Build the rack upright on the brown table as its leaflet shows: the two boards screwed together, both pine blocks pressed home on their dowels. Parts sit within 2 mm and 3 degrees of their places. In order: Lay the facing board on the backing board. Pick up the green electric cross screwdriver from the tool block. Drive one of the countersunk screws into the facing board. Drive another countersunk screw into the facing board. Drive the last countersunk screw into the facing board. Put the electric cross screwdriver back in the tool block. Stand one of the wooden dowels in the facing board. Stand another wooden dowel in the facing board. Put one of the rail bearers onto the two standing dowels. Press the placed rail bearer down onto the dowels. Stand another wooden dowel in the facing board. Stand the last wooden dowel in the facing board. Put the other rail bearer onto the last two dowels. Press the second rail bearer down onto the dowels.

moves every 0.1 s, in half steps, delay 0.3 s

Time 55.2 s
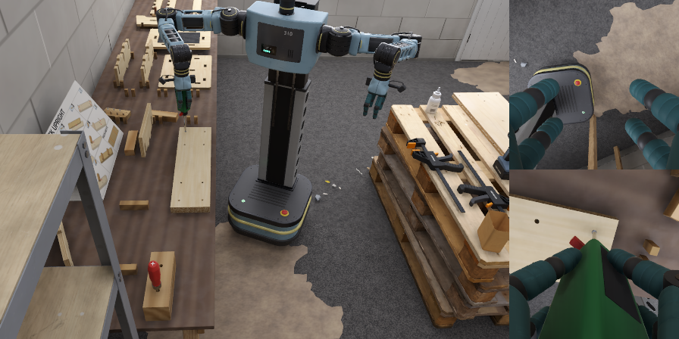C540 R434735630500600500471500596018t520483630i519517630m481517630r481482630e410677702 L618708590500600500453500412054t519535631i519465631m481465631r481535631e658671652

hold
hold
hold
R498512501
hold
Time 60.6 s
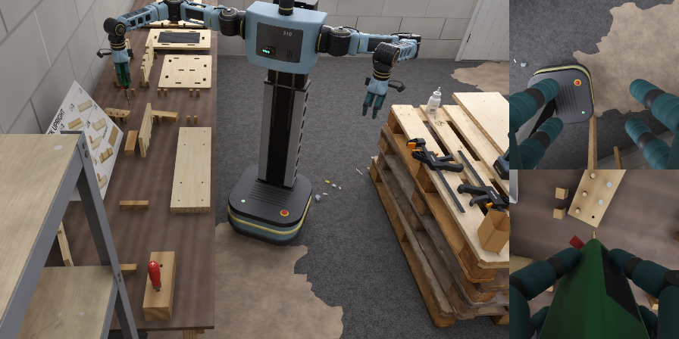C540 R358729670502600500471500596018t520483630i519517630m481517630r481482630e414671722 L617708590500600500453500412054t519535631i519465631m481465631r481535631e658672652

R499496498
hold
hold
hold
hold
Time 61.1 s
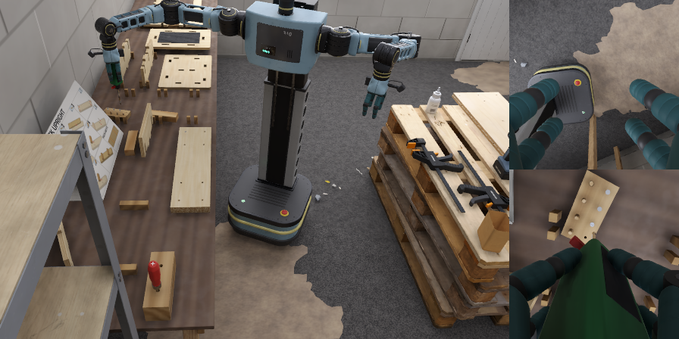C540 R354729670500600500471500596018t520483630i519517630m481517630r481482630e413672718 L618708590500600500453500412054t519535631i519465631m481465631r481535631e658672653

R503494501
hold
hold
R503496501
hold
hold
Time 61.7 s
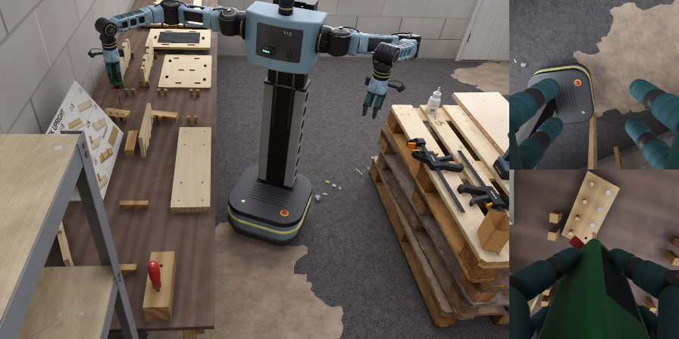C540 R354729669500600500471500596018t520483630i519517630m481517630r481482630e413672718 L618708590500600500453500412054t519535631i519465631m481465631r481535631e658672652

R496508498
R492520496
R491526494
R496522498
R500518500
R502516503
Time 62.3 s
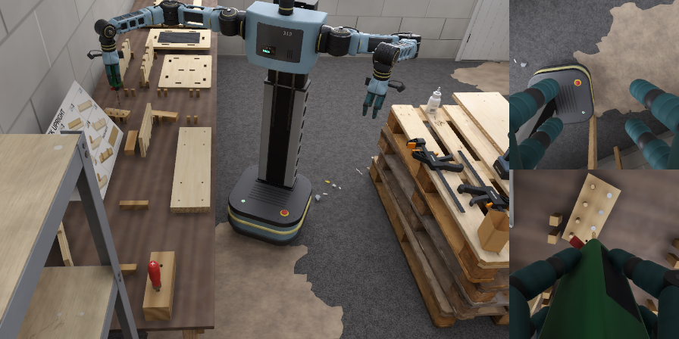C540 R352732669500600500471500596018t520483630i519517630m481517630r481482630e412673716 L618708590500600500453500412054t519535631i519465631m481465631r481535631e658672652

R504510502
hold
hold
hold
R499502503
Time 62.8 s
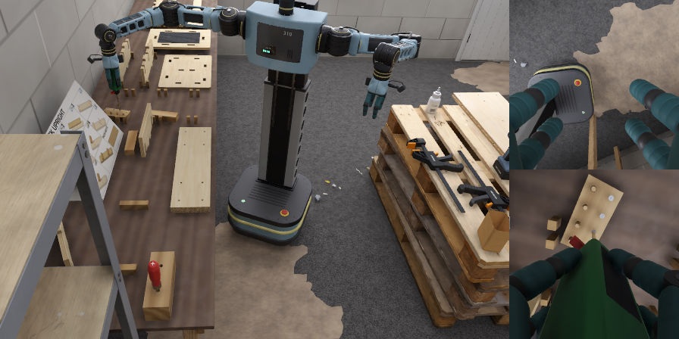C540 R352735668500600500471500596018t520483630i519517630m481517630r481482630e412673715 L618708590500600500453500412054t519535631i519465631m481465631r481535631e658672652

hold
hold
hold
hold
hold
